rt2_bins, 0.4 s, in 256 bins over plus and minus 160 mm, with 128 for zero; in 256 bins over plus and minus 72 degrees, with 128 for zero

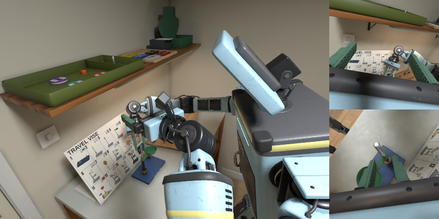R 557 -129 178, -25 53 -81, 90 44 1, 33. L 450 105 526, 73 -67 -7, -68 -74 1, 110. Base. Camera 310 551 782, 14 -87 -48, -99 -15 -4

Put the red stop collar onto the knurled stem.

0 128 128 128 128 128 128 177 128 128 128 128 128 128 0 123 113 126
